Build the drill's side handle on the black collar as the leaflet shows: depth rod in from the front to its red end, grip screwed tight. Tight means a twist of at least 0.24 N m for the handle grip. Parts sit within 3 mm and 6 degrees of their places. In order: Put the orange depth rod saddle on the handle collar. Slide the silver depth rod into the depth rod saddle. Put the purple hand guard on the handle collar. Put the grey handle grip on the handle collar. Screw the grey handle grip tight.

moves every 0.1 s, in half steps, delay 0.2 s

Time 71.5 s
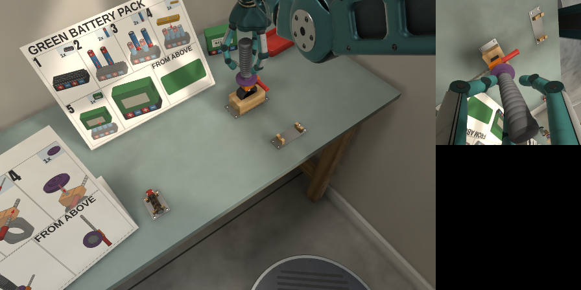C555 R503625397489595472464470411046t500468652i527516652m473516653e528558336

hold
R500500500
R502500501500500500500t500502501i498499501m503498500
Rt500504501i496498501m505497500
Ri496498500
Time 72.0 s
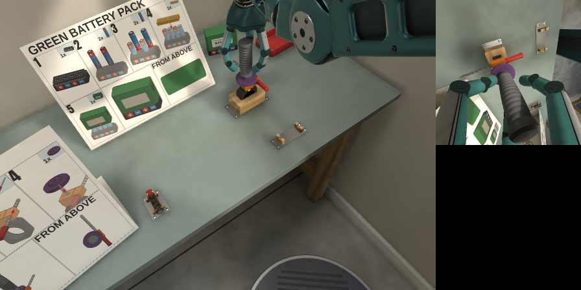C555 R503625397494596471479471407046t500468652i527516652m473516653e528558336

Rt500506500i495497500m505497500
Rt500506500i495497500m505497500
Rt500506500i495497500m505497500
Rt500506500i495497500m505497500
Rt500502499i498499499m502499499
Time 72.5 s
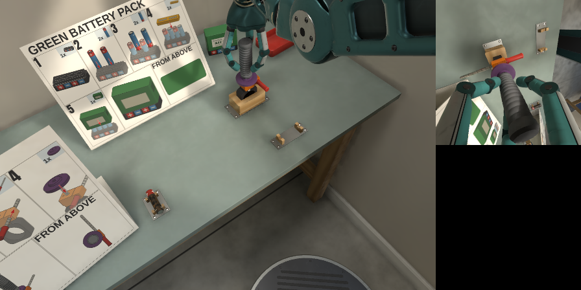C555 R503625397494596471479471407031t500476653i521512653m480512653e528558336

Rt500512494i485491492m515491492
Rt500522488i472484482m527484482
R501500498500504500500t500529483i465480474m534480474
R501498498500526500500
R501498498500552500500t500527485m533481475
R501498498500580500500
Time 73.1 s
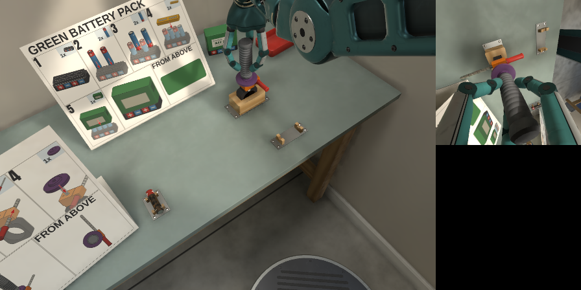C555 R503625397494596472478471407026t500479652i519511652m482510652e528559336

R501498496499600502500
R501498496499610502500
R500498497500610500500
R500498497500610500500
R498498496499612502500
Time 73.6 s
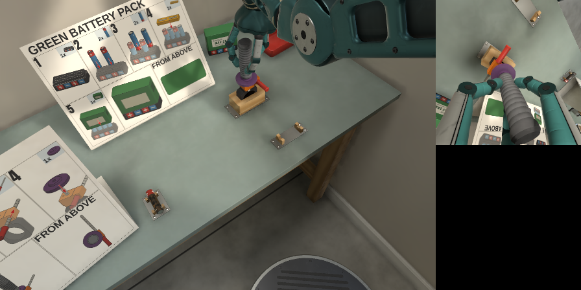C555 R503625397475596484421470446025t500479652i519511652m482510652e529559336

R498498496499612502500
R497498497499612502500
R497498497499612502500
R497498497499612502500
R496498499499612502500
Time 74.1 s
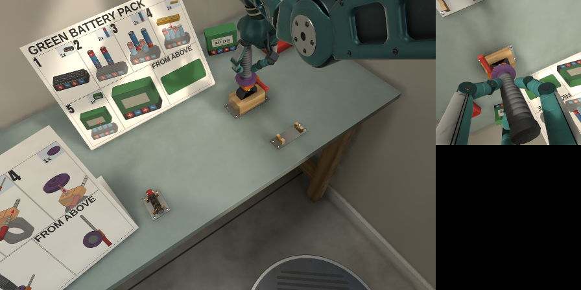C555 R503625396474596513413471539025t500480651i519511652m482510652e528559335

R494498501500612503500
R497498500502612501500
R497498500502610501500
R499498502500612503500
R499500502500612503500
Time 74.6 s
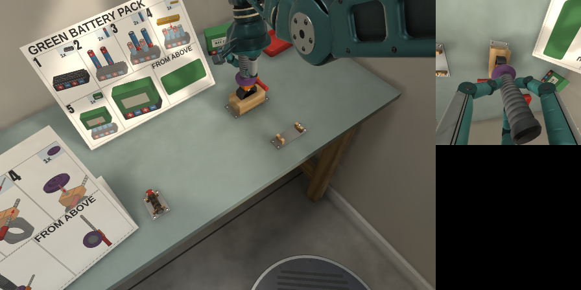C555 R502625396497596529489470595025t500480651i519511652m482510652e528559336

R500500503500612500500
R499500504500612500500
R500500503502612501500
R502500501502612501500
R502500501501612498500
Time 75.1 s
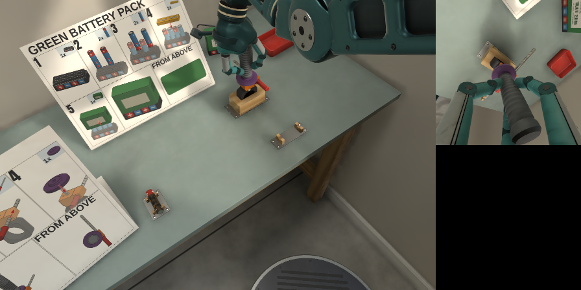C555 R502626396523596518575471559025t500480651i519511652m482511652e528558337

R500500503501608498500t500525486i466482474m534481474
R500500503502590501500i465482474m534481474
R502500501502568501500i465482475m534482475
R501500498501538498500i465482475m534482475
Ri465482475m534482475
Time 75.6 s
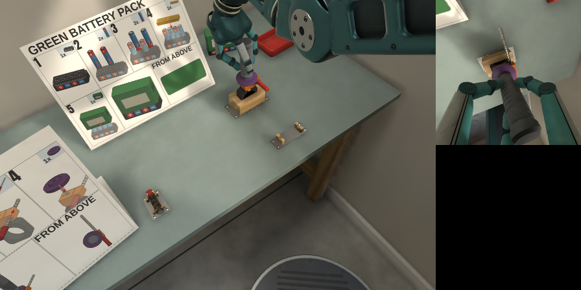C555 R502626397528596491591471471025t500480651i519511652m482511652e528558336

Ri465482475m534482475
R501500498500500500500i465482475m534482475
Ri465482475m535482475
Rt500519491i472486483m527486483
R503500500498498499500t500507498i490495496m510495496
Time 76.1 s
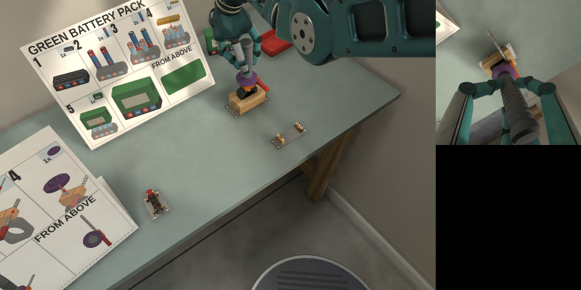C555 R502626397526596487585471456025t500480651i519511652m482511652e528559336

R503500500498492499500t500499500i500500501m499500500
R501500498500472500500t500499500i501500500
R500502497500450500500t500498499i501501499m499501499
R500500497500424500500t500498499i501501499m499501499
R500498497500402500500t500494500i505503499m495503500
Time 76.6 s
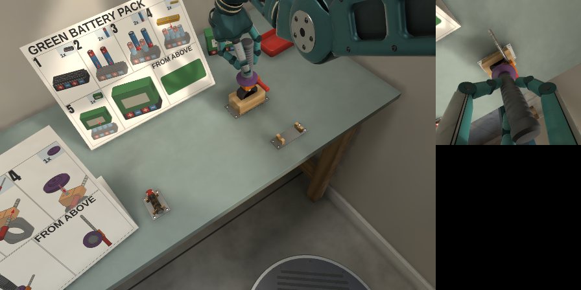C555 R502625397527596488587471460028t500478652i520512653m480511653e528558336

R500498497500390500500t500491501i506504500m493504500
R501500496498388499500t500491501
R500498497498388499500t500496500m497502500
R501498498500388500500
R503498500500390500500t500501500
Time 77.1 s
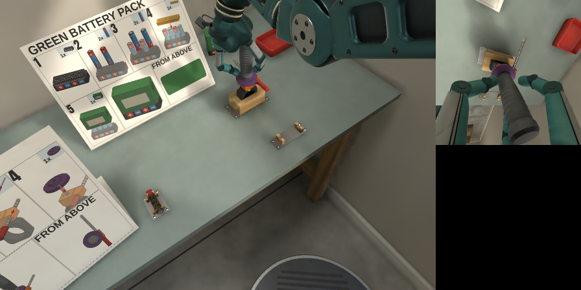C555 R503626396527596512589470535042t500471652i525515652m475515652e528559336

R504500498498388499500
R503498500498388499500
R503498500498388499500
R503498503500390500500
R502500501500388500500
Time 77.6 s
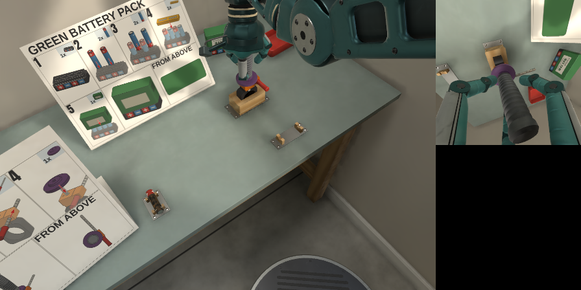C555 R503625396501595530505470595046t500468652i527516652m473516652e529559336

R502500501500388500500
R502500501498390499500
R500500503501388498500
R500500503501388498500
R500500500500388500500
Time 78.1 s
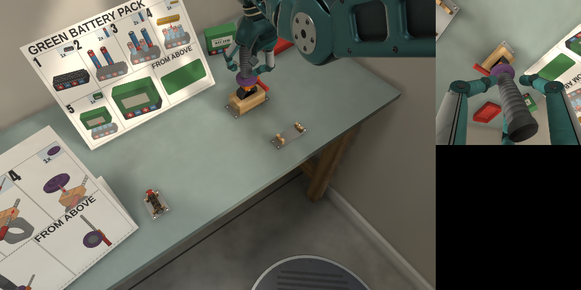C555 R503625397475595516422470555046t500468652i527516652m473516652e529558336

R499500502500388500500
R500500503501390498500
R499500502501390498500
R496500502500390500500
R497500500500392500500
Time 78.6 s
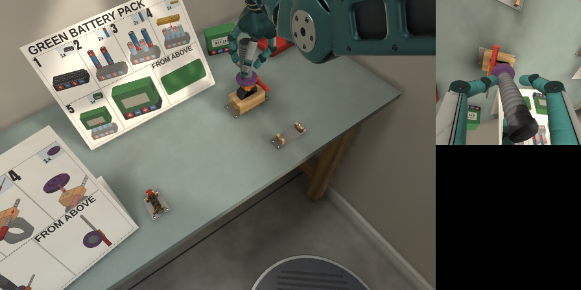C555 R503625397473596487413470461046t500468652i527516652m473516652e528558336

R499498502502410501500
R500500500502432501500
R500500500502462501500
R500502500500486500500
hold
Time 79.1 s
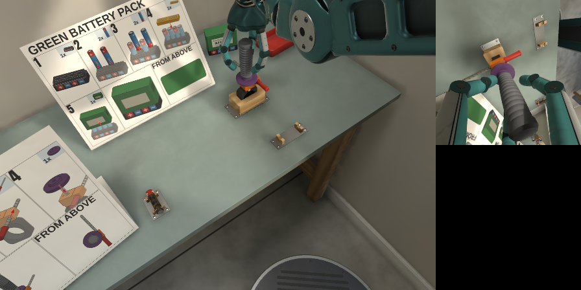C555 R503625397492596472474470408046t500468652i527516652m473516652e528558336

hold
Rt500502500i498499500m502499500
Rt500504500i496498500m503498500
hold
Rt500504500i496498500m504498500
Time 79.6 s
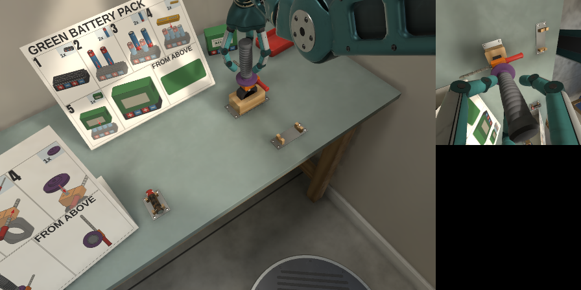C555 R503625397494596471480470407044t500469652i527515652m474515652e528558336

Rt500504500i496498500m503498500
Rt500504500i496498500m503498500
Rt500504500i496498500m503498500
Rt500499500i496498500m503498500
R500498500500504500500i498499500m503498500
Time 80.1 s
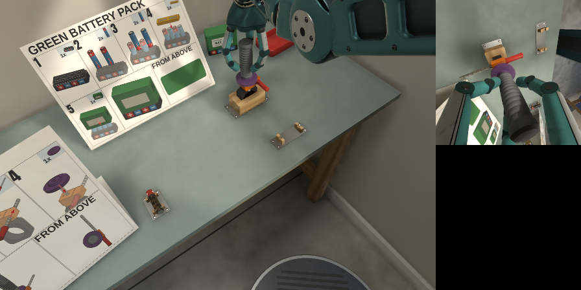C555 R503625397494596471479470407033t500475652i521512652m478513652e528558336

R501498498500524500500i500500499m504498500
R501500498500552500500t500501500i498499499m501500500
R501500498500580500500t500510497i487493494m511494495
R503500500500600500500t500520492i476486487m522488487
R504500498500610500500t500528485i467481476m532482476
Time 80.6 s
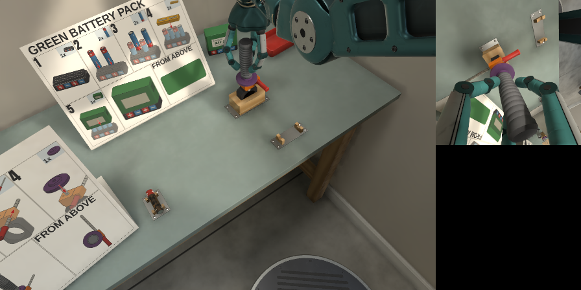C555 R503625396486596474456470415030t500474652i520511652m481511653e528558336

R503498497500612500500t500528485i467481476m532482476
R500498497500612500500t500527485m531482477
R498498496500612500500
R498498496500610500500
R497498497499610502500
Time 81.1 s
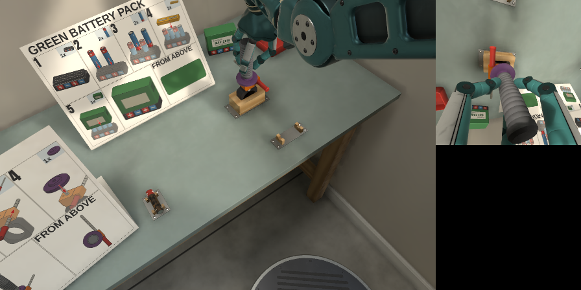C555 R503625396471596498405471492025t500477652i518510652m483510651e529559335

R497498497499612502500
R498498499499612502500
R498498499499612502500
R497500500500612500500
R497500500500612500500
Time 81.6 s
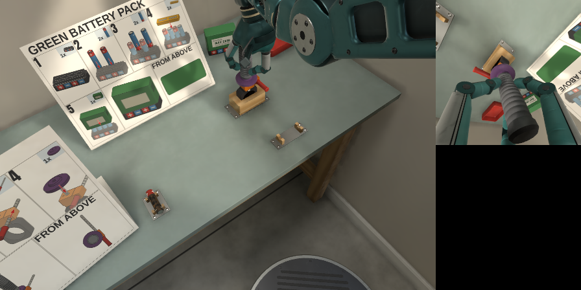C555 R503625396480596522436471571025t500477651i518510652m483510651e528559336

R497500500502612501500
R497500500502612501500
R499500502502612501500
R499500502502612501500
R500500503502612501500
